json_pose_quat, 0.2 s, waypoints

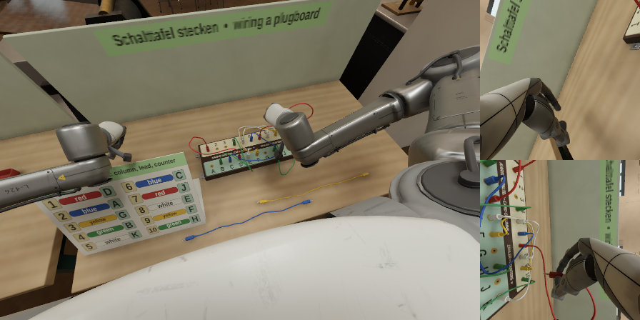R 522 -305 997, 33 -63 -70, 89 45 1, 0, tips 18 39 122, 21 61 124, 7 49 68, -11 47 60. L 581 287 984, 14 42 -90, -95 32 0, 12, tips 16 -30 122, 18 -71 124, 7 -47 80, -11 -43 71. Base. Head -17 59. Camera 119 -19 1500, 49 -15 -86, -28 -96 0
{"right": {"position": [0.522, -0.305, 0.997], "rotation": [0.333, 0.485, 0.784, -0.197], "gripper": 0.000, "thumb": [0.018, 0.039, 0.122], "index": [0.021, 0.061, 0.124], "middle": [0.007, 0.049, 0.068], "ring": [-0.011, 0.047, 0.060]}, "left": {"position": [0.581, 0.287, 0.984], "rotation": [0.185, -0.569, 0.790, 0.133], "gripper": 0.012, "thumb": [0.016, -0.030, 0.122], "index": [0.018, -0.071, 0.124], "middle": [0.007, -0.047, 0.080], "ring": [-0.011, -0.043, 0.071]}, "base": [0.000, 0.000, 0.000], "head": [-0.289, 1.030]}

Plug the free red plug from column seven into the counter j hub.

{"right": {"position": [0.507, -0.328, 0.964], "rotation": [0.397, 0.448, 0.767, -0.231], "gripper": 0.001, "thumb": [0.019, 0.052, 0.117], "index": [0.022, 0.049, 0.117], "middle": [0.007, 0.048, 0.067]}, "left": {"position": [0.581, 0.287, 0.983], "rotation": [0.188, -0.568, 0.789, 0.135], "index": [0.017, -0.071, 0.124], "ring": [-0.011, -0.044, 0.071]}, "base": [0.000, 0.001, 0.000], "head": [-0.287, 1.030]}
